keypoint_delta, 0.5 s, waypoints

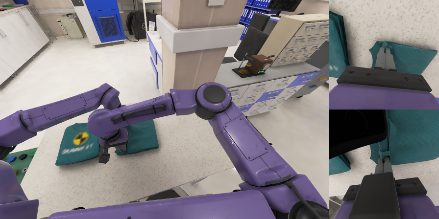R -194 499 190, 0 100 -1, 98 0 22, 5. L -223 499 314, 0 100 -1, 97 0 23, 4. Base. Head -5 50. Camera 540, 0 77 64, 100 0 0

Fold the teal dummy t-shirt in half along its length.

R499501499460501492538501509 L498501499539501509461501492 B500500500 E499500
